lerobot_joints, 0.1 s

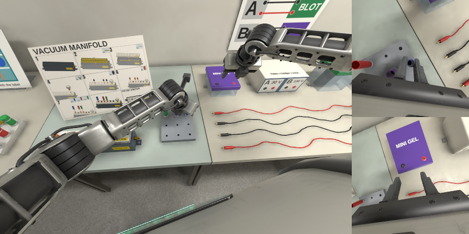R joints 73 71 -85 105 -122 66 61, 498 -388 165, 43 -16 -89, -35 -94 0, 50. L joints 51 -8 -75 67 -142 62 16, 461 -190 65, 30 -42 -86, -82 -58 -1, 17. Torso joints 474. Base. Head -18 54. Camera 110 -23 538, 56 -18 -81, -31 -95 0
{"right_j1.pos": 73.3, "right_j2.pos": 70.9, "right_j3.pos": -84.5, "right_j4.pos": 104.5, "right_j5.pos": -121.8, "right_j6.pos": 66.5, "right_j7.pos": 60.9, "right_grip.pos": 45, "left_j1.pos": 51.5, "left_j2.pos": -8.3, "left_j3.pos": -74.6, "left_j4.pos": 66.6, "left_j5.pos": -141.6, "left_j6.pos": 61.6, "left_j7.pos": 16.0, "left_grip.pos": 15, "t1.pos": 474.2, "forward.pos": 0.0, "left.pos": 0.0, "turn_left.pos": 0.0, "pan.pos": -18.0, "tilt.pos": 54.0}

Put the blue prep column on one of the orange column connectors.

{"right_j1.pos": 73.3, "right_j2.pos": 70.9, "right_j3.pos": -84.5, "right_j4.pos": 104.5, "right_j5.pos": -121.8, "right_j6.pos": 66.5, "right_j7.pos": 61.0, "right_grip.pos": 45, "left_j1.pos": 51.9, "left_j2.pos": -8.2, "left_j3.pos": -74.3, "left_j4.pos": 67.4, "left_j5.pos": -141.4, "left_j6.pos": 62.4, "left_j7.pos": 16.3, "left_grip.pos": 13, "t1.pos": 474.3, "forward.pos": 0.1, "left.pos": 0.0, "turn_left.pos": 0.0, "pan.pos": -17.9, "tilt.pos": 54.0}
